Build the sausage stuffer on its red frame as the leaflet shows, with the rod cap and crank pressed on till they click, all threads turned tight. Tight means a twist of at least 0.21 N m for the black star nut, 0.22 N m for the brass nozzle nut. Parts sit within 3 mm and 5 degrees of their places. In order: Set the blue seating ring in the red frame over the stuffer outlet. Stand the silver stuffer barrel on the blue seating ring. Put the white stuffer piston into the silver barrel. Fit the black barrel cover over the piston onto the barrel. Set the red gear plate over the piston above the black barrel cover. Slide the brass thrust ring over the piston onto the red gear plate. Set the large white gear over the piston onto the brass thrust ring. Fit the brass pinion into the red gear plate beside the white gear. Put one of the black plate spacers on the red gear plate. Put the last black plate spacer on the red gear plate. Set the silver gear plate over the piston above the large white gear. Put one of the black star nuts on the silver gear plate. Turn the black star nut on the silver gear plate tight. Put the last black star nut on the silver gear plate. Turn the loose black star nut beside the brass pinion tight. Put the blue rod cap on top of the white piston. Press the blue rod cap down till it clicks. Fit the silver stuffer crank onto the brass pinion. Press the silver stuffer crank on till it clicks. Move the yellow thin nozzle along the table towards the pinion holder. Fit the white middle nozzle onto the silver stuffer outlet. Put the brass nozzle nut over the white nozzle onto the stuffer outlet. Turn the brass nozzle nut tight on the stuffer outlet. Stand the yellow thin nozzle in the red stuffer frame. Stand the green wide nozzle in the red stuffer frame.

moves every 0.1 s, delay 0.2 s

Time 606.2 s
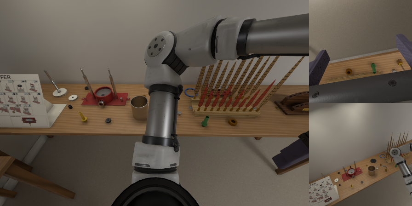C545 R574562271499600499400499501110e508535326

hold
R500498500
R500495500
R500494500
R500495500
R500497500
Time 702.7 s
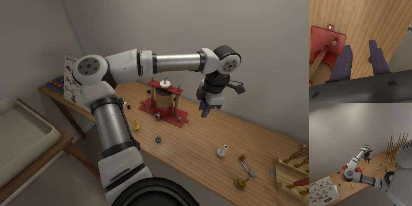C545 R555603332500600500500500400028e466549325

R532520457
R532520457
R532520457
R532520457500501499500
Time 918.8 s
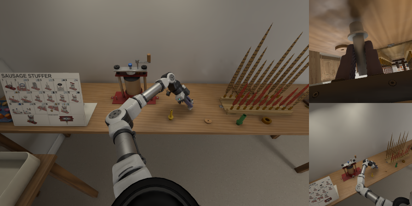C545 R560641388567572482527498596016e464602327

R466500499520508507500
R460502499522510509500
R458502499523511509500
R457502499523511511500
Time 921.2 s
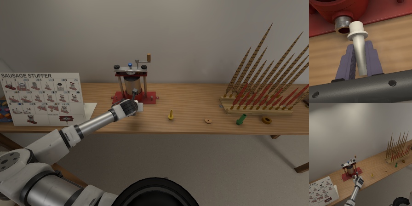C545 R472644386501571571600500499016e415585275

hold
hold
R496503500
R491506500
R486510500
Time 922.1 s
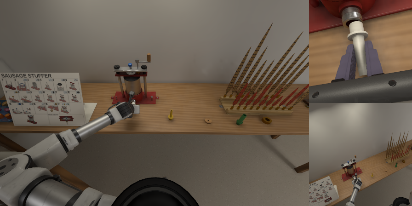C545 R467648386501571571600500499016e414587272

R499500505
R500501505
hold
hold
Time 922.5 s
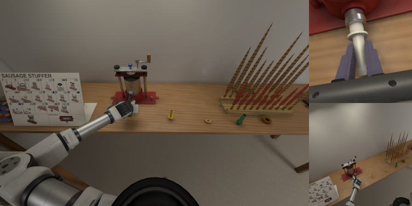C545 R466649389501571571600500498016e415588273

hold
R500500504
R500500508
R500500510
R500500508
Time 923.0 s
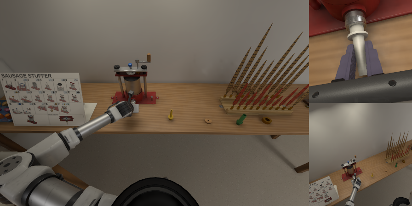C545 R466649390501571571600500499016e415588275

R500500506500501500500
hold
hold
R500501503501500500516
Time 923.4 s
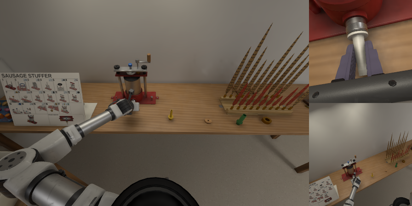C545 R466649392502571570600499498016e416587277

hold
hold
hold
hold
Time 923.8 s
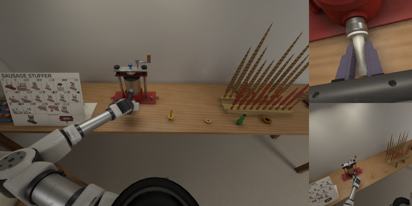C545 R466649392502571570600499498019e416587277

hold
hold
hold
R500495495
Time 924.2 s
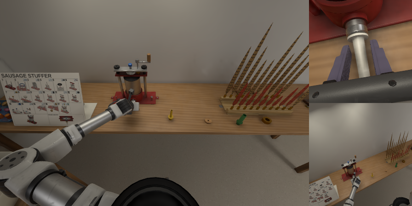C545 R466649393502571571600499498032e416588277

R500489490e497490493
R499481485e495484488
R501475483e495479487
R505466485500502502500
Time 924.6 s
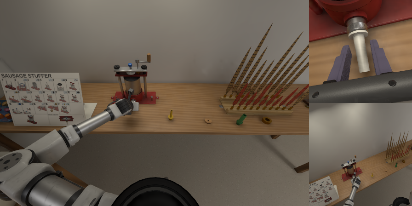C545 R466645389502571571600500498032e415584274

R513460490500505505530
R527463492499510509500
R541471492500514513500
R551484492500517516500e513472529
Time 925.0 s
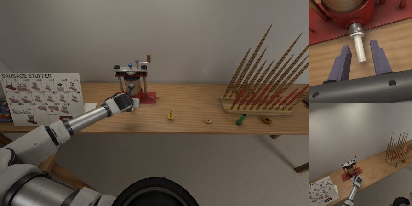C545 R471630384502571570599506491033e414572273

R555494493500519517500e517475535
R556499494501520517500e521478538
R557501493501520517500
R556501493501520518500
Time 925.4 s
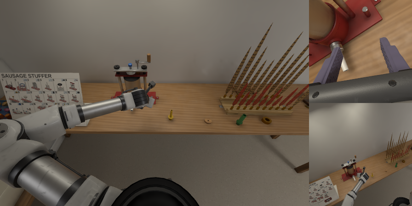C545 R493625381504571570589529466062e421561286

R556501493501520518500
R556501493501520517500e537482541
R557501493501520517500e541482540
R557501493501520517500e543486538
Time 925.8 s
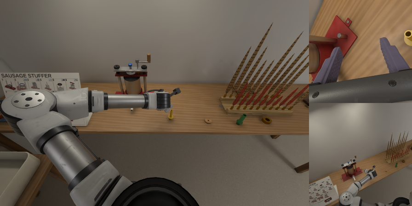C545 R514626378505571570569548446062e430556299

R556501493502520517500e541501536
R556501493502519517500e543503534
R556501493502519517500
R556501493502520518500e549500528
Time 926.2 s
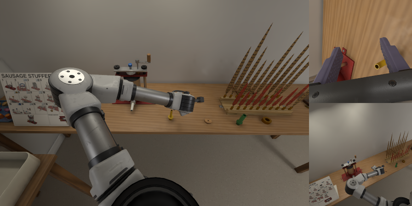C545 R540626375508571570533564431062e452552319

R556501493502520518500e547508526
R556501493502520517500
R556501493502520517500
R556501493503520517500
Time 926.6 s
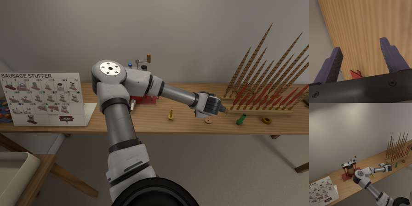C545 R564627372510571569494570429062e473553330

R556501493503519517500
R555501493503519517500
R555501493503520517500
R556501493503520517500
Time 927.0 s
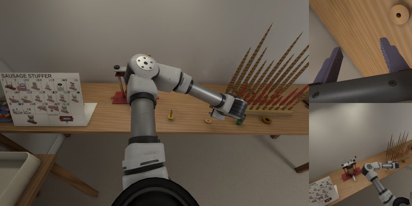C545 R587627369512571569458567439062e496551334

R556501493503520517500
R556501492503520517500
R555502493503520517500
R556502493504520517500
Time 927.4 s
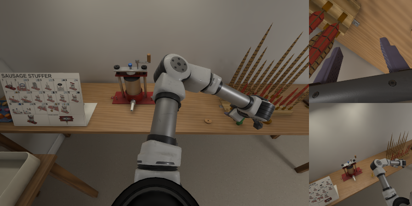C545 R611627366514571569427554458062e519551332

R556502493504520517500
R556501493504520517500
R555501493504520517500
R555502493505520517500
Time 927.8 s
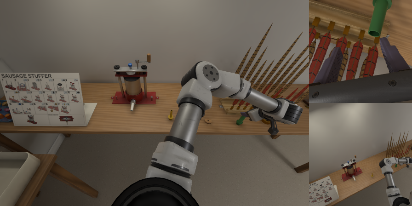C545 R634628364516571568408535485062e540555326

R554505493505520517500
R550512494504518515500
R543519495503515513500
R531525497503512510500
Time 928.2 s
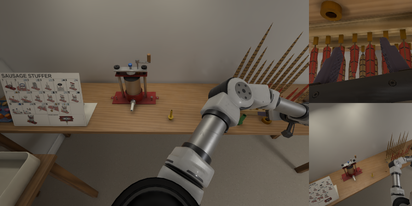C545 R657630360518571568402512513062e559564315

R521529498502508506500
R512530500502505503500
R507528500501503502500
R503521500
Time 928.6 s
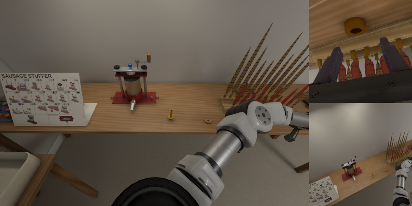C545 R667641359519571568403501526062e570575306

R501513500
hold
hold
hold
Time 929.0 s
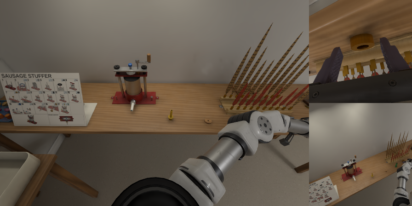C545 R668647359519571568404500527062e571580304

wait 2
R501501505
R502503510
R503507513
R504509513
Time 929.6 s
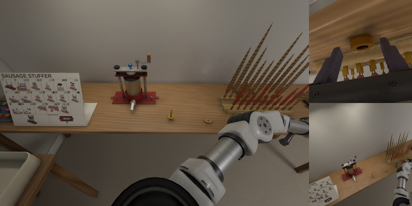C545 R668647361519571568404500527062e572581304

R502509511
R501506507
R500503503
R501501501
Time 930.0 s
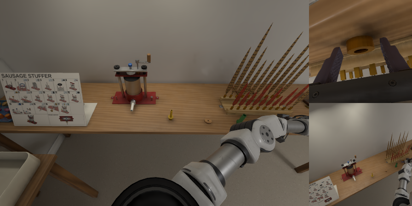C545 R670650365519571568404500527062e574587300

hold
R500500500500500500460
R500500500500500500460
R500500500500500500460
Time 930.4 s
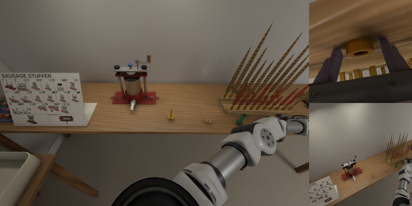C545 R670651366519571568404500527062e575587299

hold
R500500500500500500460
R500500501500500500460
R500500500500500500490
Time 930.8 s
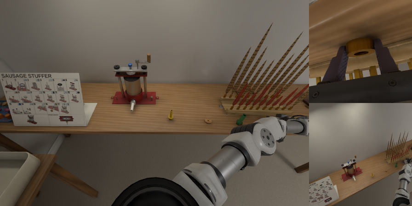C545 R670651366519571568404500527043e575587299

R500500500500500500490
R500500500500500500490
hold
hold
hold
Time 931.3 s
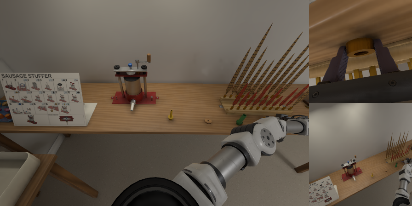C545 R670651366519571568404500527043e575588299

hold
R500493500
R500484500
R499468500500499500500
R496457500500498499500
R488450501499495496500
R476452502498492492500
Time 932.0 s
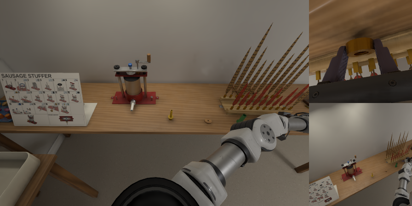C545 R669642366519570568404500526043e572579303

R462462502497487488500
R450474503496483485500
R444487503495480483500
R442495503495479482500
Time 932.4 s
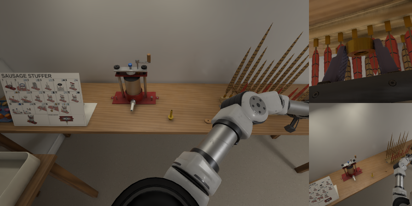C545 R660626366519570569402511516043e562565313

R441499503495479482500
R441500504495479482500
R441500504495479482500
R441499503496479482500e446500518
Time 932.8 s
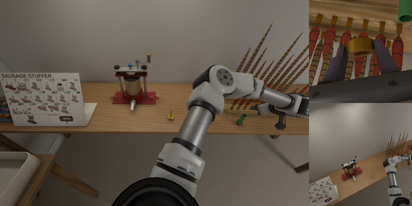C545 R633623368516570569409538483043e535552327

R442499503496479482500e444505516
R442499504496479482500e445503511
R441499504496479482500
R441499504496479482500
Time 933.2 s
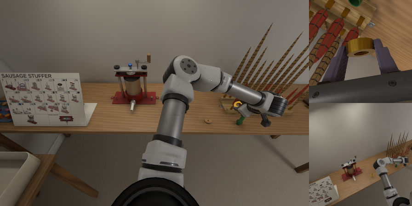C545 R612622369514571569427555459043e517552332

R442499504497479482500
R442499504497479482500
R442499504497479482500
R441500504497479482500
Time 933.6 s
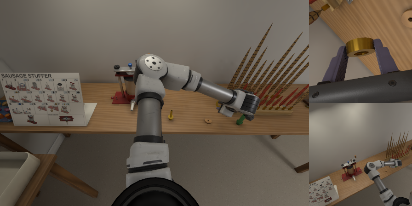C545 R585622371512571570463568437043e488552333

R442499504498480482500
R442499503498480482500
R442499503498479482500
R442499504498479482500
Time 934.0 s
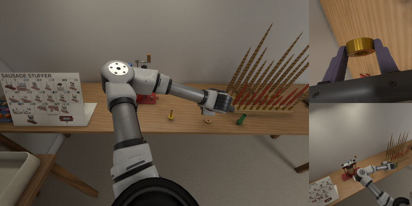C545 R560622372510571570502570429043e464556327

R442499504498480482500
R441499504498480482500
R441499503499480482500e451516458
R442499503499480482500
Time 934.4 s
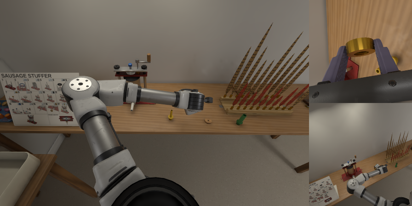C545 R536621374508571570541562433043e441564313

R442499503499479483500
R441499504499479483500
R442499504499480482500
R441499503499480482500
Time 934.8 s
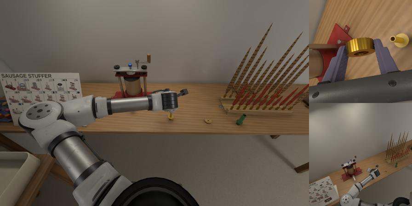C545 R514621375506571570570548447043e427570299

R441499503499480482500e479519452
R442501503500480482500e484521454
R447508503500481483500e488524459
R452515503500483485500
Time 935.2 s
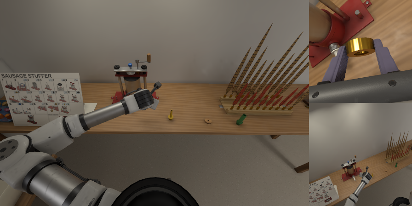C545 R487621377503571571594522473043e415581274

R464523502500487489500
R475527501500491493500
R486529501500495496500
R491528501500497498500
